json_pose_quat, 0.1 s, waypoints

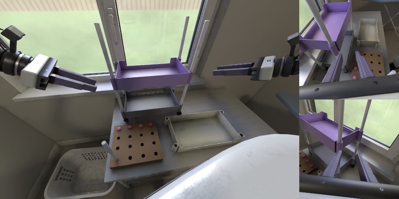R 399 -513 1143, 85 31 -42, 34 -94 0, 44. L 536 32 1138, -2 -79 -61, -100 2 0, 39. Base. Head -25 44. Camera 144 -35 1372, 65 -31 -69, -42 -91 0
{"right": {"position": [0.399, -0.513, 1.143], "rotation": [0.095, -0.829, -0.146, -0.531], "gripper": 0.044}, "left": {"position": [0.536, 0.032, 1.138], "rotation": [0.315, 0.628, -0.641, 0.309], "gripper": 0.039}, "base": [0.000, 0.000, 0.000], "head": [-0.438, 0.767]}

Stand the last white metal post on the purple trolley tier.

{"right": {"position": [0.400, -0.513, 1.144]}, "left": {"position": [0.517, 0.041, 1.116], "rotation": [0.312, 0.631, -0.644, 0.301]}, "head": [-0.449, 0.763]}
